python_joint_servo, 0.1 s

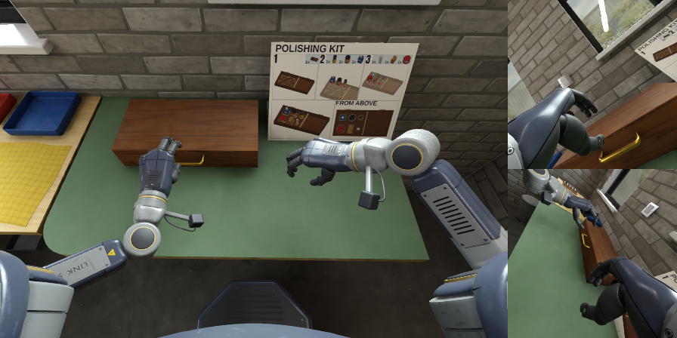R joints 79 47 -92 117 74 -64 -32, 390 -121 163, 9 17 -98, 45 87 20, 39, tips 15 20 124, 23 74 125, 6 74 125, -10 40 66, -22 39 60. L joints 92 52 -145 113 -75 -55 115, 458 201 149, 78 -2 -62, -62 1 -78, 41, tips 15 -19 124, 24 -75 125, 6 -75 126, -10 -40 66, -22 -39 60. Torso joints 630. Base. Head 0 59. Camera 100 0 675, 52 0 -86, 0 -100 0
right.servo_j([1.376, 0.827, -1.613, 2.043, 1.297, -1.119, -0.560])
right.gripper.move(0.039)
right.move_thumb(0.015, 0.020, 0.124)
right.move_index(0.023, 0.074, 0.125)
right.move_middle(0.006, 0.074, 0.125)
right.move_ring(-0.010, 0.040, 0.066)
right.move_little(-0.022, 0.039, 0.060)
left.servo_j([1.600, 0.910, -2.522, 1.970, -1.301, -0.952, 2.006])
left.gripper.move(0.041)
left.move_thumb(0.015, -0.019, 0.124)
left.move_index(0.024, -0.075, 0.125)
left.move_middle(0.006, -0.075, 0.126)
left.move_ring(-0.010, -0.040, 0.066)
left.move_little(-0.022, -0.039, 0.060)
torso.move(0.630)
base.move(0.000, 0.000, 0.000)
head.move(-0.001, 1.025)

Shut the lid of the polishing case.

right.move_ring(-0.010, 0.041, 0.066)
left.servo_j([1.608, 0.934, -2.501, 2.032, -1.250, -0.945, 1.951])
left.move_index(0.023, -0.075, 0.125)
